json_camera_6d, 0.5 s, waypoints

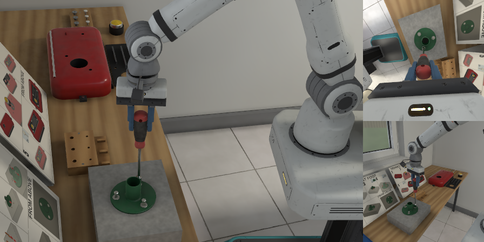R -97 9 1251, -7 79 61, -100 -4 -7, 31. Base. Camera 1065, 7 -78 -63
{"arm": {"position": [-0.097, 0.009, 1.251], "rotation": [0.036, 0.615, -0.788, -0.997, -0.036, -0.074], "gripper": 0.031}, "base": [0.000, 0.000, 0.000]}

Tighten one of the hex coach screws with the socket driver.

{"arm": {"position": [-0.093, 0.010, 1.249], "rotation": [-0.883, 0.222, -0.413, -0.460, -0.582, 0.671], "gripper": 0.000}, "base": [0.000, 0.000, 0.000]}
